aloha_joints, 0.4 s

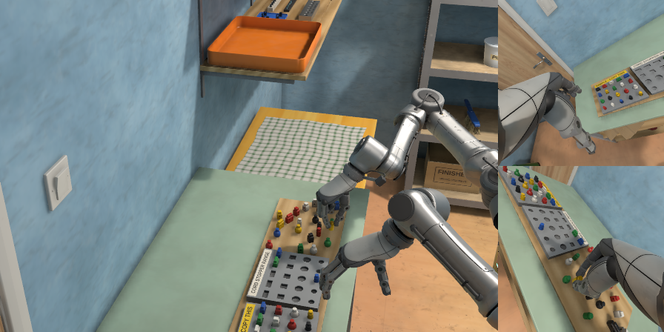R joints 72 89 -67 140 66 -59 59, 542 -260 83, 0 1 -100, 95 32 0, 2, tips 16 36 134, 18 61 136, 7 47 75, -11 43 66. L joints 105 82 -67 106 -89 85 -131, 549 245 279, 0 0 -100, -100 0 0, 104, tips 9 10 133, 25 -112 135, 6 -113 135, -11 -113 131. Torso joints 503. Base. Camera 751 1284 1164, 2 -86 -50, -100 -2 1
[1.826, 1.433, -1.174, 1.852, -1.546, 1.487, -2.280, 1.00, 0.009, 0.010, 0.133, 0.025, -0.112, 0.135, 0.006, -0.113, 0.135, -0.011, -0.113, 0.131, 1.250, 1.554, -1.167, 2.447, 1.152, -1.036, 1.037, 0.01, 0.016, 0.036, 0.134, 0.018, 0.061, 0.136, 0.007, 0.047, 0.075, -0.011, 0.043, 0.066, 0.503, 0.000, 0.000, 0.000]

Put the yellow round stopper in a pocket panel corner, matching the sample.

[1.827, 1.434, -1.173, 1.853, -1.545, 1.488, -2.280, 1.00, 0.009, 0.010, 0.133, 0.025, -0.112, 0.135, 0.006, -0.113, 0.135, -0.011, -0.113, 0.131, 1.346, 1.260, -1.214, 2.388, 1.041, -1.227, 1.253, 0.00, 0.017, 0.046, 0.131, 0.019, 0.050, 0.132, 0.007, 0.047, 0.071, -0.011, 0.045, 0.062, 0.502, 0.000, 0.000, 0.000]
